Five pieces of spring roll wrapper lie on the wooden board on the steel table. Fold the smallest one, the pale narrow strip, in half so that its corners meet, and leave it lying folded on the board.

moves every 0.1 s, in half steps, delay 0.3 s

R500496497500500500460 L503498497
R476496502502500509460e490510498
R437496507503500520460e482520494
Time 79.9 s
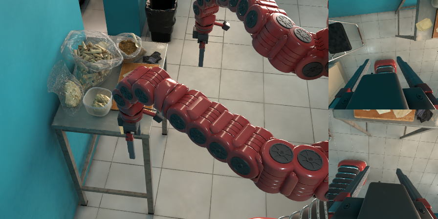C549 R531773550500600500516500599080e550677513 L470757431500600500515500599080e508679400

R400496513505500532500e475534492
R377496516507500538460e475530497
R371496519507500541466e477534503
R369494518508500542500e478534508
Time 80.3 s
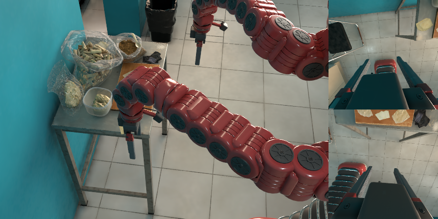C549 R525773551494600500516501599057e549678512 L470757431500600500515500599080e508679400

R371492519508500542500e479540506
R370492517508500542500e479538512
R379492515507500541500e482536519
R392492515506500536500
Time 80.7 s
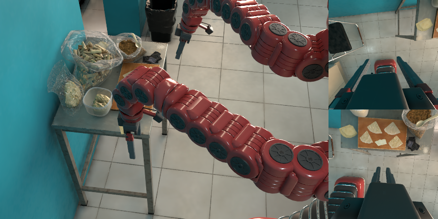C549 R504773554473596504515500599016e545683512 L470757431500600500515500599080e508679400

R421492510504500527500
R454492504
hold
L502496496
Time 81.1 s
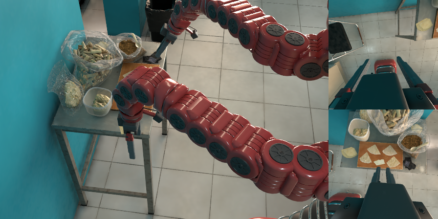C549 R484773557454589507515500599016e542689515 L469757431500600500515500599080e508679400

hold
R502496499501500502500
hold
hold
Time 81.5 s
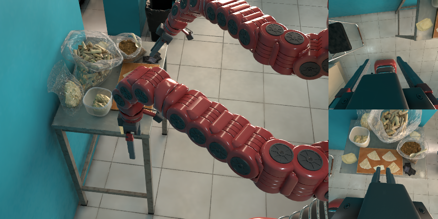C549 R480772558450586507515500599016e541691516 L469756431500600500515500599080e508679400

L503498497
R502494499 L503502497
Re497506500 L503506497e497510503
Re497506500 L503514497e498518501
Re498506501 L503522497e497526503
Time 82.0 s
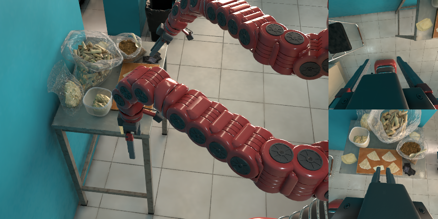C549 R480772558449586508515500599016e541691516 L469756431500600500515500599080e508679400

Re499508498 L502528496e496534501
Re497510497 L500534497e497540503
R505496496e499516496 L503540497e497544503
Re499516496 L503546497e498546504
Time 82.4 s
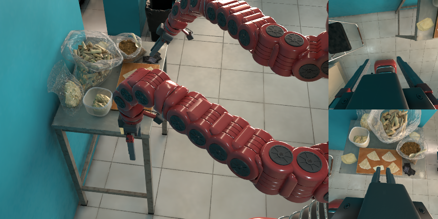C549 R480772558449586508515500599016e541691515 L470759431500600500515500599080e508681400

Re498518494 L503550497e498552501
R502496499e499520496 L502552496e497556503
Re498522494 L503552497e498556501
Re498524494 L503552497e498558501
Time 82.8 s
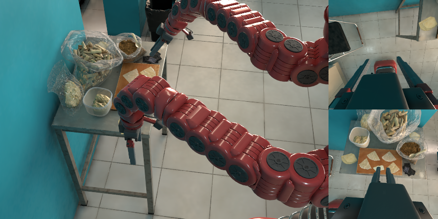C549 R480772558449586508515500599016e541692515 L470766431500600500515500599080e508688400

Re499528493 L503552497e497556503
Re499530493 L502550499e497556503
Re498528494 L500546497e497552503
Re496528495 L502542499e497548503
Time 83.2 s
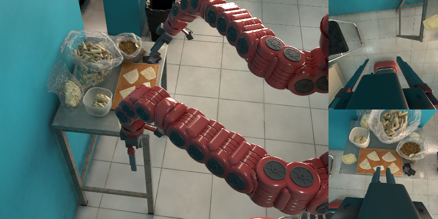C549 R480772558449586508515500599016e542695514 L470775431500600500515500599080e508697400

R502498496e497524497 L503536497e497542503
Re497520497 L503530497e497536503
R503500497 L503524497e498528504
Re497512500 L502516499e497520503
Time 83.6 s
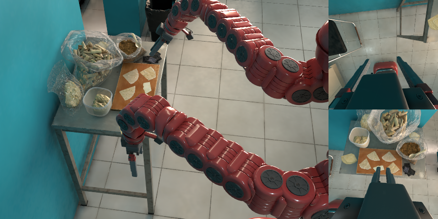C549 R480772558449586508515500599016e542699512 L469783431500600500515500599080e508706400

hold
hold
hold
hold
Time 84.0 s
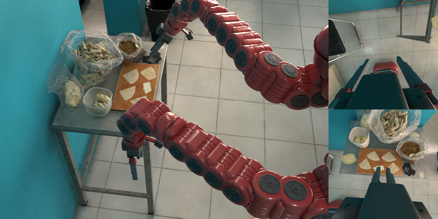C549 R480772558449586508515500599016e542701511 L470788431500600500515500599080e508711400

R503498497 L502500496
R502508499e497514503 L502510496e497512503
R502522499e497528503 L502524496e497526503
R502540499e497546503 L503540497e497544503
R500554497e497556503 L502554499e498556504
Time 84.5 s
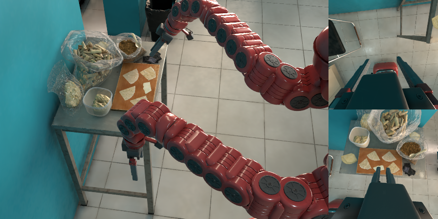C549 R480772558449586508515500599016e542702511 L470788431500600500515500599080e508711400

R502564496e497564503 L502564499e498564504
R502564496e498566501 L502564499e497564503
R503560497e498564501 L503562497e498564501
R503558497e498564501 L503560497e498564501
